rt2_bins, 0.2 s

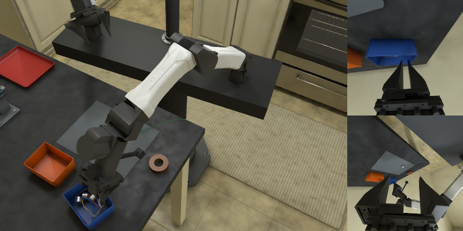R 214 -153 205, 37 51 -78, -56 79 26, 75. L 648 96 68, 66 -15 -74, 24 97 1, 13. Camera 894 413 876, -56 -25 -79, -40 92 0

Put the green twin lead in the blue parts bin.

0 128 128 128 128 128 128 0 122 130 154 128 129 128 211
